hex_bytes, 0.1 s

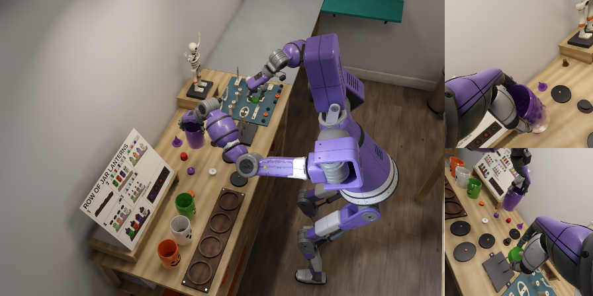R 86 1248 1332, 0 100 0, -99 0 -15, 18, tips 15 24 124, 15 69 125, 6 45 63, -10 43 56. L -199 1283 1188, 0 100 1, 87 0 -49, 74, tips 15 -4 125, 21 -93 126, 5 -93 125, -12 -89 122. Base. Camera 1552, -4 77 64, 100 6 0

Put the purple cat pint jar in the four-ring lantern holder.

800800800800800800F788008008008008008008008008008008008008008008008008008006168008008008008008008008008008008008008218C57D8
